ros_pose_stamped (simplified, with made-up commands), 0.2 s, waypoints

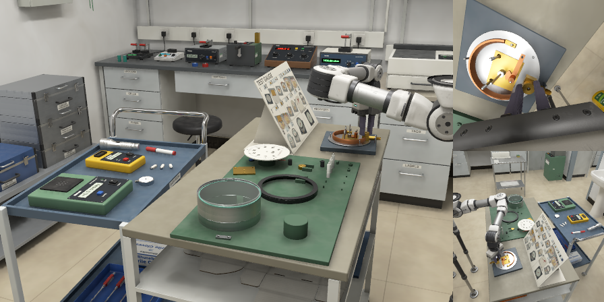R 485 -407 59, 0 0 -100, -75 -66 0, 22. Base. Camera 341 1399 632, 34 -87 -35, -93 -36 -2
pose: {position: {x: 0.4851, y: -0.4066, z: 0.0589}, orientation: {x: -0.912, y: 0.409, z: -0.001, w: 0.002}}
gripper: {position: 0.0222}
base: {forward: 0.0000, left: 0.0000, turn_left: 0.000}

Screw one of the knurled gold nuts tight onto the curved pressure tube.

pose: {position: {x: 0.4857, y: -0.4060, z: 0.0590}, orientation: {x: -0.893, y: 0.451, z: -0.001, w: 0.002}}
gripper: {position: 0.0002}
base: {forward: 0.0001, left: 0.0001, turn_left: 0.000}
